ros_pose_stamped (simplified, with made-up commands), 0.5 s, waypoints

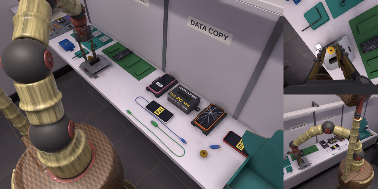R 451 485 955, -1 -1 -100, 88 -48 0, 36. Camera 9 -447 1723, 43 49 -75, 71 -70 -5
pose: {position: {x: 0.4511, y: 0.4855, z: 0.9547}, orientation: {x: 0.861, y: 0.508, z: -0.005, w: 0.000}}
gripper: {position: 0.0364}

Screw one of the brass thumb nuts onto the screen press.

pose: {position: {x: 0.4511, y: 0.4847, z: 0.9568}, orientation: {x: 0.441, y: 0.897, z: -0.004, w: 0.000}}
